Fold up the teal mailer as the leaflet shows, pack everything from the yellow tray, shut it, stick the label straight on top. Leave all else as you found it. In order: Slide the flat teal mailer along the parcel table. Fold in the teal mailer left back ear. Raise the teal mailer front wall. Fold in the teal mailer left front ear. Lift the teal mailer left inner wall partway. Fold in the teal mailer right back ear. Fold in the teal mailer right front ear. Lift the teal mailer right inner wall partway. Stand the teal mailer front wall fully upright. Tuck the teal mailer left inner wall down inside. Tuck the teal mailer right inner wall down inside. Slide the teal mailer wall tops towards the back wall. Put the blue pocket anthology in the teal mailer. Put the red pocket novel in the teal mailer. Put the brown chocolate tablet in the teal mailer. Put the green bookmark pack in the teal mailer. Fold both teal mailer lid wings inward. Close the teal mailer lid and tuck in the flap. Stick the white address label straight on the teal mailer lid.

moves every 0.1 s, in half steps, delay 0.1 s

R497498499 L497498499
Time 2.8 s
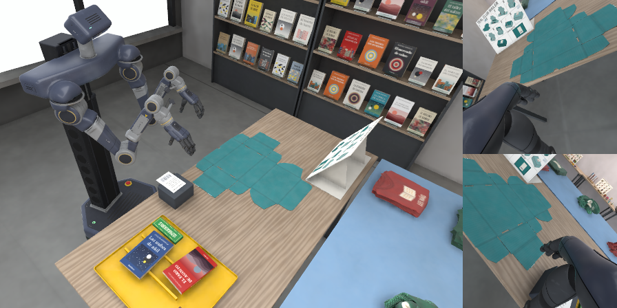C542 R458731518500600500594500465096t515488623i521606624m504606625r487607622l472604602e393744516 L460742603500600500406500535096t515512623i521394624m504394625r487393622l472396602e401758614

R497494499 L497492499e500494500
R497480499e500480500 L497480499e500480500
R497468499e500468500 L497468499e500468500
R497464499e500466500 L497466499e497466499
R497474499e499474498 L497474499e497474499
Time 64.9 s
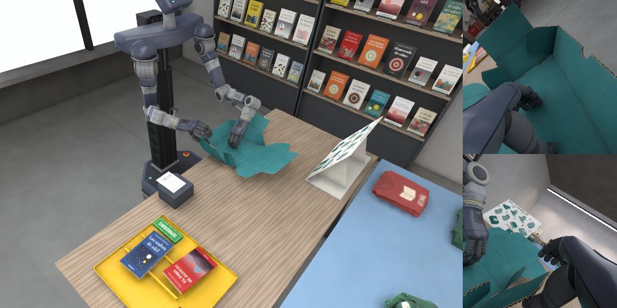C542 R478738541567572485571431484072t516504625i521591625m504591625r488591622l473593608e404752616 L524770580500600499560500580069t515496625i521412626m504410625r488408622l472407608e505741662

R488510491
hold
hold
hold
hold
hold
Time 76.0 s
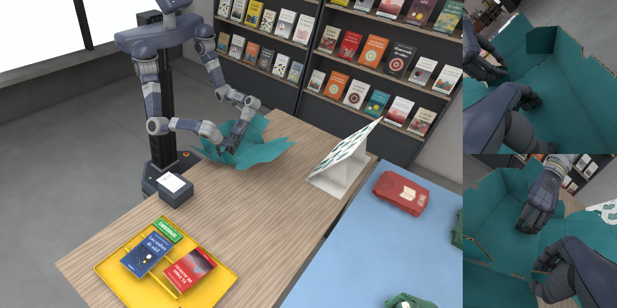C542 R507758541500600500580500560015t515531624i521561625m504561625r487561622l473563609e425731555 L524770580500600499560500580069t515496625i521412626m504410625r488408622l472407608e505741662

Rt500504500i500495500m500495500r500495500l500496500
Rt500504500i500494500m500495500r500495500l500495500
Rt499500500i500494500m500495500r500499500
Ri500495500m500495500r500501500l500501500
Rt501514495i500494497m500498498r501497499l500499500
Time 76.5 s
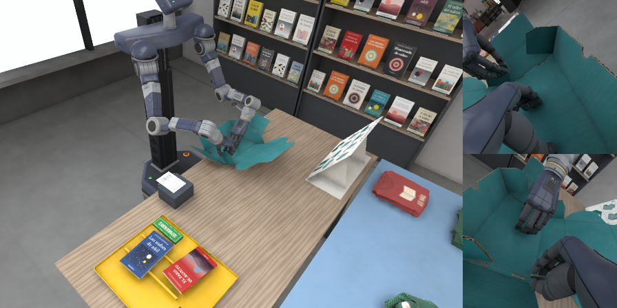C542 R507758541500600500580500560005t515533625i521553626m504553626r487556622l472557609e425731555 L524770580500600499560500580069t515496625i521412626m504410625r488408622l472407608e505741662

Rt503528489i499488494m501495497r501496498
Rt505536483i499485491m501492495r501494498
R500500500500500500500t505532484m501491494r501494497l501496499
Rt505532484i499484492m501489494l502495498
hold
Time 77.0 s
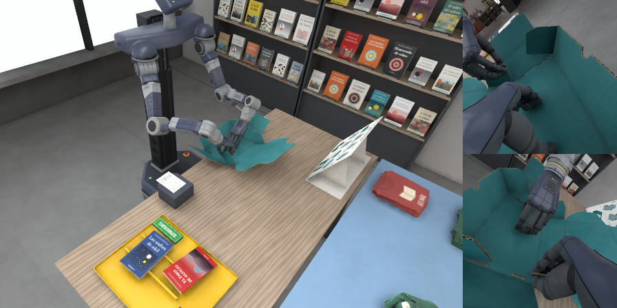C542 R508758541500600500579500561000t514539623i518550624m504553624r488556622l472559610e425731555 L524770580500600499560500580069t515496625i521412626m504410625r488408622l472407608e505741662

hold
Ri499485492m499490495l501497499
hold
hold
hold
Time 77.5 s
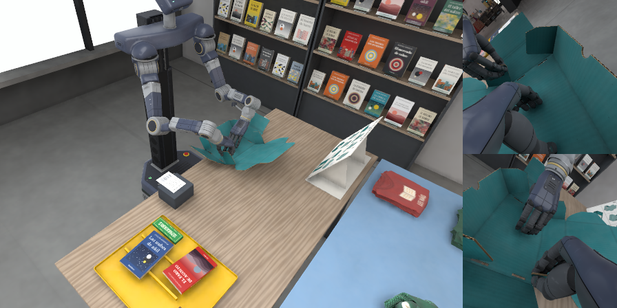C542 R508758541500600500579500561000t514538623i519549624m503553625r488556622l472558609e425731555 L524770580500600499560500580069t515496625i521412626m504410625r488408622l472407608e505741662

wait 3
R498500501
R494508513494508494500
R488518528491514489500
R485526534490518487500
R487532533491518489500
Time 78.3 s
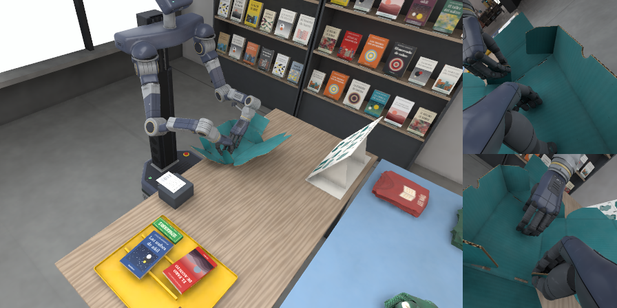C542 R506760545507600494583498555000t513538623i519550624m503552624r488555621l473558609e419738561 L524770580500600499560500580069t515496625i521412626m504410625r488408622l472407608e505741662

R491538528493518488500t507531484m501491496r500496498l499497499
R494538525493516488500
R495526515496510493500e475520533
Rt508530485i500482491r500498499
hold
